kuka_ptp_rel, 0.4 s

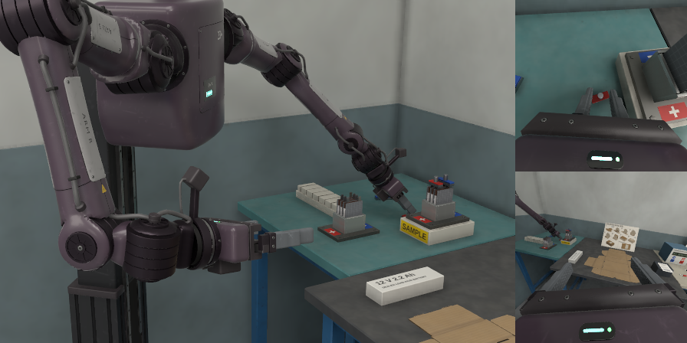R joints 5 113 -80 110 68 49 -106, 342 -375 351, 61 78 -14, 79 -58 21, 110. L joints 43 66 -91 54 -4 -6 -68, 516 652 40, 58 32 -75, 47 -88 0, 31. Torso joints 923. Base. Camera 532 -1297 732, -22 93 -29, 97 23 1

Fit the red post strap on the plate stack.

R: PTP_REL {A1 0.00, A2 0.01, A3 -0.05, A4 0.00, A5 0.06, A6 0.02, A7 -0.01}
L: PTP_REL {A1 -1.04, A2 -1.64, A3 0.12, A4 -2.31, A5 1.14, A6 0.57, A7 0.74}
